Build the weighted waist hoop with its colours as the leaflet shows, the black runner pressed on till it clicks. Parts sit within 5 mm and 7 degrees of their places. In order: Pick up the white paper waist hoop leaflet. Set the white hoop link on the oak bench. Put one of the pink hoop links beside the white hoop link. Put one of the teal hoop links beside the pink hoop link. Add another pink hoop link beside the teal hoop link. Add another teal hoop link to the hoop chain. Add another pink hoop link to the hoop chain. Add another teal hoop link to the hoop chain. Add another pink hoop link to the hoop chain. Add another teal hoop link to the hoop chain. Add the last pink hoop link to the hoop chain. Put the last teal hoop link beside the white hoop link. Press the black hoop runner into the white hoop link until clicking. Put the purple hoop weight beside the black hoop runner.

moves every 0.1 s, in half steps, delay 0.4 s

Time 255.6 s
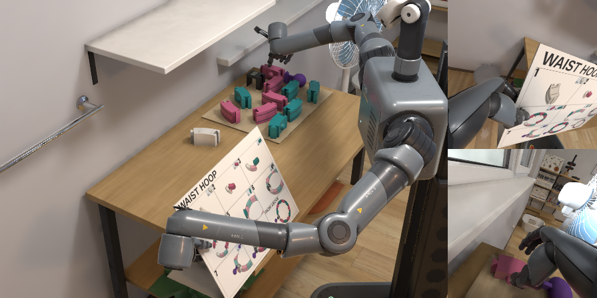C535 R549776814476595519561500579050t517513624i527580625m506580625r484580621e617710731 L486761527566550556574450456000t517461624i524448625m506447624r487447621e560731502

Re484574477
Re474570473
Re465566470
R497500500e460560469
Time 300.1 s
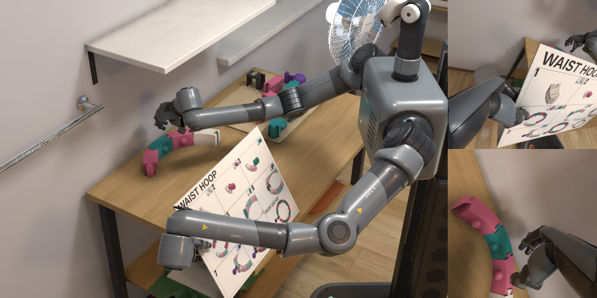C535 R456771686519586547409498541050t517513624i527580625m506580625r484580621e555747678 L486761527566550556574449456000t517460624i524448626m506447624r487445621e560730502

R545496576494536506500
R546496575494536506500
R546496575494536506500
R545496573494534506500
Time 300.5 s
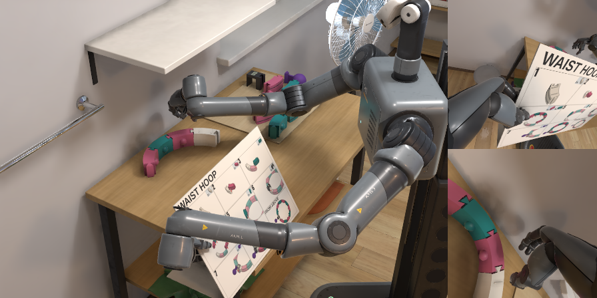C535 R467770702527589536424498564050t517513624i527580625m506580625r484580621e560749685 L486761527566550556574449456000t517460624i524448626m506447624r487445621e560730502

R546498572496534507500
R548496570497536508500
R548498570497536508500
R547498569498534507500
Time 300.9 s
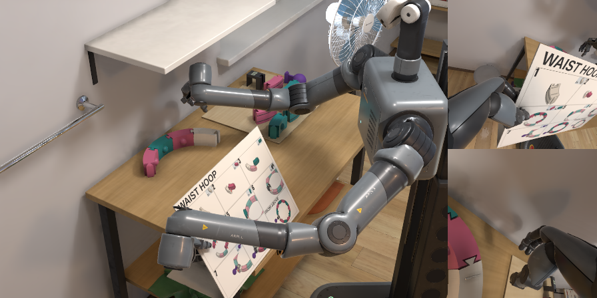C535 R477769719531592523444498583050t517513624i527580625m506580625r484580621e563750690 L486761527566550556574449456000t517460624i524448626m506447624r487445621e560730502

R549498566498534507500
R550498563497534508500e516496523
R552498561498536507500
R554498559500536508500
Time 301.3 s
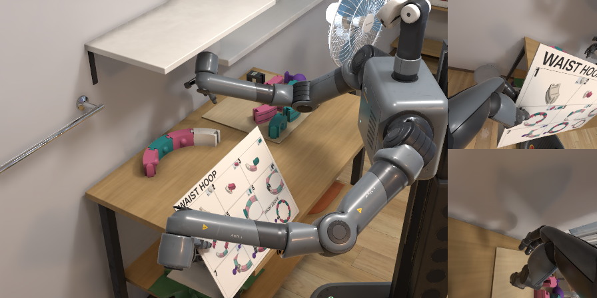C535 R487769734530595512468498595050t517513624i527580625m506580625r484580621e567750694 L486761527566550556574449456000t517460624i524448626m506447624r487445621e560730502

R555500555500534508500
R557500554501534507500
R558498549503536509500
R563500545503536509500
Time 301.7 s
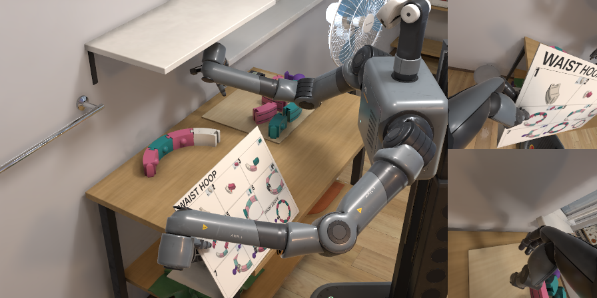C535 R498769747525597502495499600050t517513624i527580625m506580625r484580621e571750698 L486761527566550556574449457000t517460624i524448626m506447624r487445621e560730502

R564500541503534509500
R564502538501534507500
R564500535504536507500
R566500534504536507500e509514492
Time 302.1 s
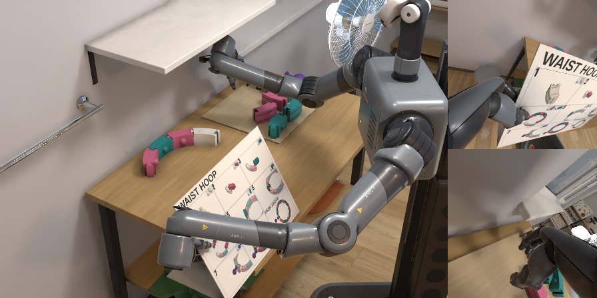C535 R509769758519598497518499598050t517513624i527580625m506580625r484580621e574750701 L486761527566550556574449456000t517460624i524448626m506447624r487445621e560730502

R569502531504534507500e498518477
R570506527504534504500e496516476
R572504523506536503500e498514480
R572504520506536506500e499514484
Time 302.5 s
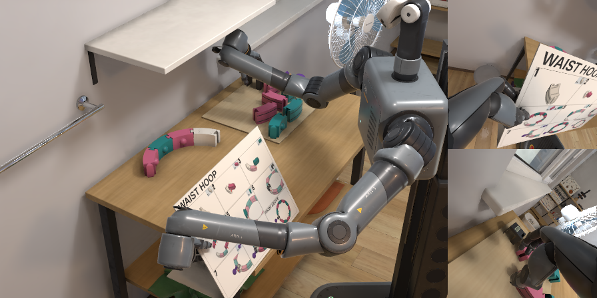C535 R524769767511599495547499588050t517513624i527580625m506580625r484580621e579753702 L486761527566550556574449456000t517460624i524448626m506447624r487445621e560730502

R570504519506536506500e500512486
R570504516507536504500e500510486
R570504513508534503500e500508486
R571504510507534502500e502508490
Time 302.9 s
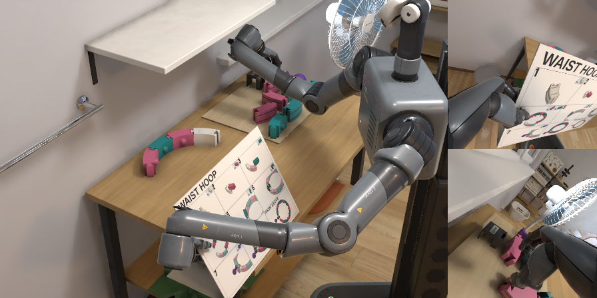C535 R540770773504600496569500572050t517513624i527580625m506580625r484580621e579757697 L486761527566550556574449456000t517460624i524448626m506447624r487445621e560730502

R569506509507536502500e503508492
R569508506508536503500e503508492
R569508503508534503500e500506489
R569508503508534500500e490502487
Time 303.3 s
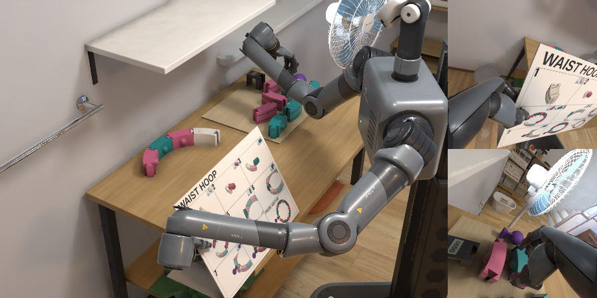C535 R555770777499600501586500551050t517513624i527580625m506580625r484580621e579759695 L486761527566550556574449456000t517460624i524447626m506447624r487445621e560730502

R566506500508536500500e482498487
R564506497507534499500e479496487
R552508497507528499500e480496488
R540516495504522499500e483496488
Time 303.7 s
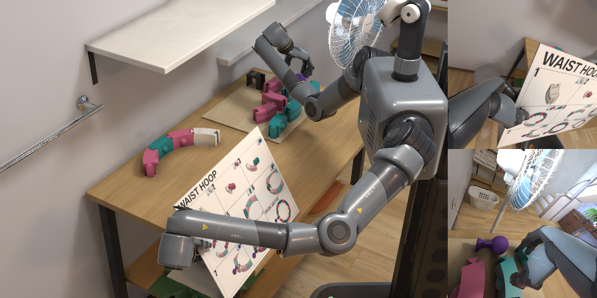C535 R570772778497600507596500527050t517513624i527580625m506580625r484580621e579760692 L486761527566550556574449456000t517460624i524447626m506447624r487445621e560730502

R526522498503514500500e482496487
R516524499501508499500e483496488 Lt507468484i498523489r499502500
Re490498493
hold
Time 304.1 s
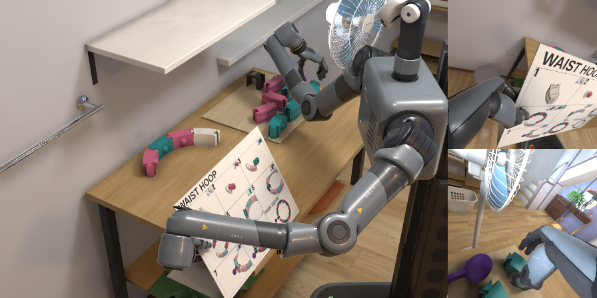C535 R582773778499599513600500505050t517513624i527580625m506580625r484580621e576759690 L486761527566550556574449456000t517460624i524448626m506447624r487445621e560730502

R500500500
Lr499502499
hold
hold
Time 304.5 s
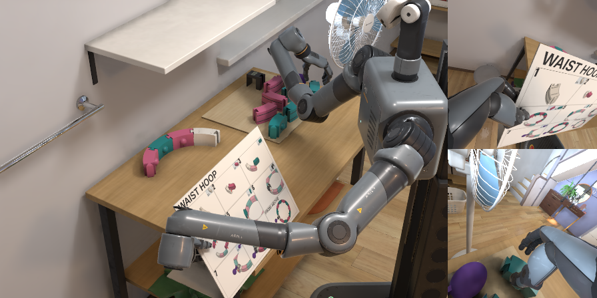C535 R586778778500599514600500498050t517513624i527580625m506580625r484580621e573759688 L486761527566550556574449456000t517460624i524448626m506447624r487445621e560730502

R499506499
R499514499e490498493
R499520499e486496488
R500524500e490498490
R500522500
R500518500
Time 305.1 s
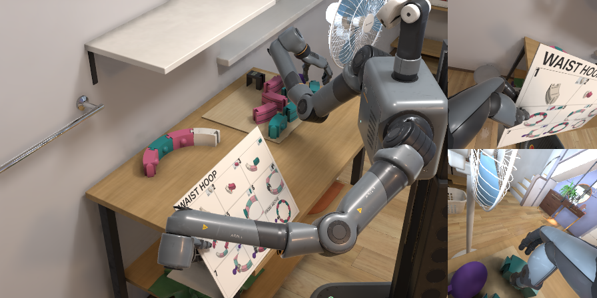C535 R586779778501599514600499498050t517513624i527580625m506580625r484580621e572759687 L486761527566550556574449456000t517461624i524448625m506447624r487446621e560730502

R500514500
R501510499
hold
R501500501
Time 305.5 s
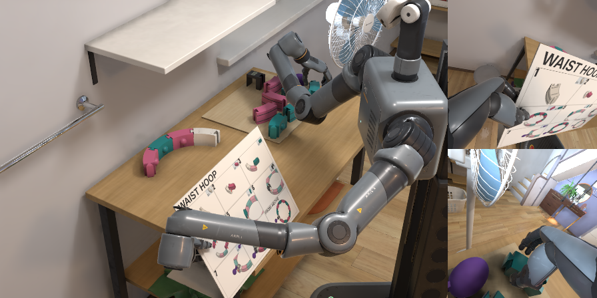C535 R585783778501599514600500498050t517513624i527580625m506580625r484580621e571759685 L486761527566550556574449456000t517461624i524448625m506447624r487446621e560730502

hold
hold
Rt500503500i500497500m500496500r500497500
Rt500505500i500495500m500494500r500495500
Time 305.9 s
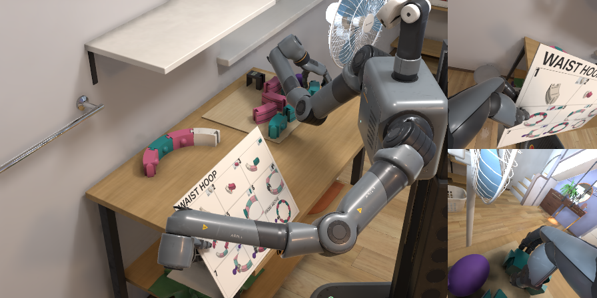C535 R586785778501599514600500498050t517513624i527580625m506580625r484580621e571759685 L486761527566550556574449456000t517461624i524448625m506447624r487446621e560730502

Rt500505500i500495500m500494500
Rt500505500i499494500m500494500r500495500
Rt500504500i499494500m500494500r500495500
Rt500504500i499494500m500494500r500495500
Rt500500499i499494500m500499500r500495500
